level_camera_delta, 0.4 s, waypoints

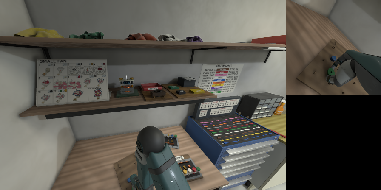R -60 845 357, -5 100 -3, -48 0 88, 11, tips 16 28 124, 16 65 125, 7 44 72. Base. Camera 872, 0 39 92, 100 0 0

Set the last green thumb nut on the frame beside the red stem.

R517463534500509500489t500508498i501492498m500500495 B500500500
